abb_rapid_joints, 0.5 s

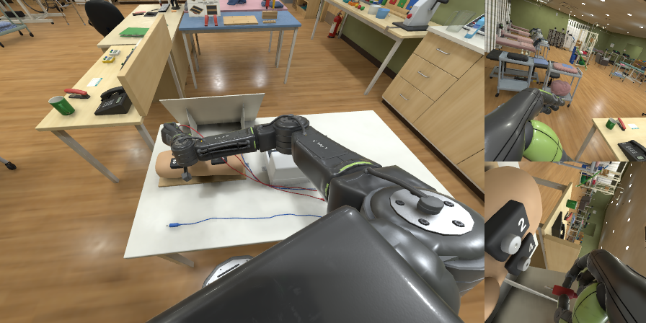R joints 67 19 -89 90 -2 -68 15, 629 -47 187, 72 -54 -44, 59 80 0, 2, tips 18 34 107, 19 56 109, 7 45 62, -10 43 55, -22 42 50. L joints 23 105 20 127 66 -82 123, 422 410 587, 82 -18 -54, -31 -94 -16, 96, tips 15 12 123, 21 -106 124, 4 -106 125, -13 -107 122, -28 -104 102. Torso joints 469. Base. Head -27 53. Camera 89 -32 649, 53 -27 -80, -45 -89 0
T_ROB_R: MoveAbsJ [67.1,18.8,-89.3,89.7,-2.4,-67.7,15.1], vmax, fine, tool0;
T_ROB_R: g_MoveTo 1.9;
T_ROB_R: Set_thumb [17.6,33.6,106.7];
T_ROB_R: Set_index [19.3,56.0,108.7];
T_ROB_R: Set_middle [6.8,45.1,61.9];
T_ROB_R: Set_ring [-10.1,43.5,55.4];
T_ROB_R: Set_little [-21.7,41.9,50.2];
T_ROB_L: MoveAbsJ [22.9,104.9,20.3,126.5,65.6,-82.0,122.9], vmax, fine, tool0;
T_ROB_L: g_MoveTo 96.0;
T_ROB_L: Set_thumb [15.0,12.0,123.1];
T_ROB_L: Set_index [21.1,-105.6,124.2];
T_ROB_L: Set_middle [4.0,-106.2,125.3];
T_ROB_L: Set_ring [-12.6,-106.9,121.5];
T_ROB_L: Set_little [-28.2,-104.4,102.2];
Set_torso [469.0];
Set_base [0.0,0.0,0.0];
Set_head [-27.0,53.0];

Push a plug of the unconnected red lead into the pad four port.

T_ROB_R: MoveAbsJ [64.5,15.0,-91.6,85.4,-7.8,-67.2,19.8], vmax, fine, tool0;
T_ROB_R: g_MoveTo 0.3;
T_ROB_R: Set_thumb [18.5,41.8,102.4];
T_ROB_R: Set_index [20.5,46.6,103.4];
T_ROB_R: Set_middle [6.8,45.1,61.8];
T_ROB_R: Set_ring [-10.2,43.6,55.3];
T_ROB_R: Set_little [-21.6,41.8,50.4];
T_ROB_L: MoveAbsJ [22.8,105.1,20.5,126.5,65.7,-82.0,123.0], vmax, fine, tool0;
Set_base [-0.1,0.0,0.0];
